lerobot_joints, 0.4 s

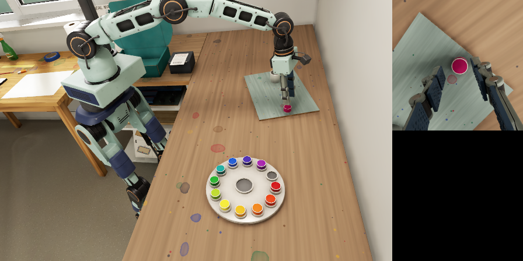R joints -25 72 3 42 -8 59 31, 686 308 83, 15 0 -99, -1 -100 0, 45. Torso joints 417. Base. Camera 928 -554 745, -49 56 -67, 83 52 -17
{"j1.pos": -25.4, "j2.pos": 72.2, "j3.pos": 3.4, "j4.pos": 41.5, "j5.pos": -8.2, "j6.pos": 58.8, "j7.pos": 30.5, "grip.pos": 32, "t1.pos": 417.2, "forward.pos": 0.0, "left.pos": 0.0, "turn_left.pos": 0.0}

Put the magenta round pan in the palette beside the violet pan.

{"j1.pos": -25.4, "j2.pos": 74.9, "j3.pos": 3.3, "j4.pos": 41.4, "j5.pos": -8.2, "j6.pos": 56.2, "j7.pos": 30.7, "grip.pos": 32, "t1.pos": 417.3, "forward.pos": 0.0, "left.pos": 0.0, "turn_left.pos": 0.0}
